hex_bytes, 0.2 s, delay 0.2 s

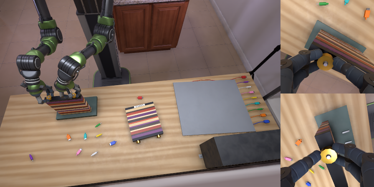R -527 795 400, 0 100 0, 12 0 99, 18, tips 0 -17 144, 12 17 146, -12 18 146. L -388 795 414, 0 100 0, -87 0 -50, 17, tips 0 17 144, 12 -16 146, -12 -19 146. Base. Camera 1923, 0 88 47, 100 0 0

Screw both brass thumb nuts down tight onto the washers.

800800800800800800F9D8008008008008008008008008007F78007FA80080076ACFB8008188058007E28028007E3804800800800
